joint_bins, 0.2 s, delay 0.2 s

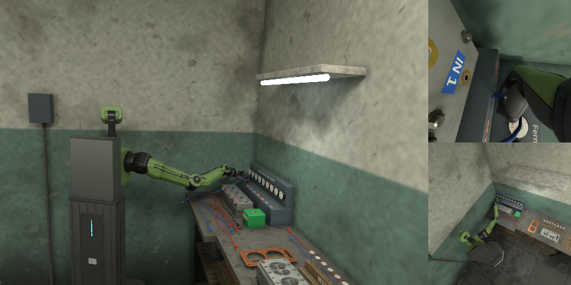R joints 42 52 49 -37 -25, 559 -770 918, -4 -86 -50, 98 -13 15, 0, tips 12 37 105, 18 58 109, 7 45 63, -10 43 55. Torso joints 574. Base. Camera -1398 -815 1513, 97 16 -16, 17 -99 5

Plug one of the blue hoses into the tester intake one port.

141 125 122 116 107 0 128 128 128 128 128 128 128 128 128 128 128 128 128 128 128 128
